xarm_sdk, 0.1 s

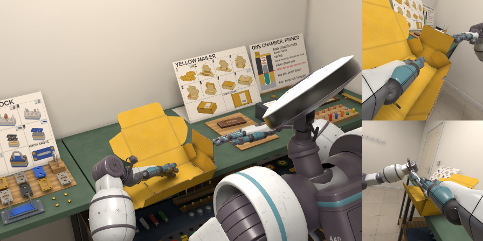R 610 -154 951, -12 50 -86, 48 78 39, 36, tips 73 128 92, 38 177 119, 7 191 125. L 632 146 902, -56 -51 -66, -74 67 11, 35, tips 73 -128 91, 37 -177 119, 6 -190 126. Base. Camera -561 689 1849, 80 -40 -45, -47 -88 -5
right.set_servo_cartesian([609.6, -154.0, 951.2, 155.2, -19.4, 157.3])
right.set_gripper_position(254)
right.move_thumb(72.6, 128.0, 91.9)
right.move_index(37.5, 177.1, 119.4)
right.move_middle(6.8, 190.8, 125.0)
left.set_servo_cartesian([631.6, 145.9, 902.1, 170.5, -48.1, -125.1])
left.set_gripper_position(251)
left.move_thumb(72.5, -127.8, 91.5)
left.move_index(37.3, -177.1, 119.3)
left.move_middle(6.4, -189.6, 125.6)
base.move(0.0, 0.0, 0.0)

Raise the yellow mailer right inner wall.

right.set_servo_cartesian([610.8, -202.3, 936.1, 153.4, -21.3, 157.8])
right.set_gripper_position(229)
right.move_thumb(72.2, 128.2, 91.9)
right.move_index(37.9, 177.3, 119.5)
right.move_middle(6.8, 187.0, 128.8)
left.set_servo_cartesian([630.5, 145.2, 895.1, 164.2, -48.2, -120.5])
left.set_gripper_position(220)
left.move_thumb(72.7, -127.7, 91.5)
left.move_index(37.3, -177.2, 119.1)
left.move_middle(-7.6, -181.5, 132.8)
base.move(-0.1, 0.0, 0.0)
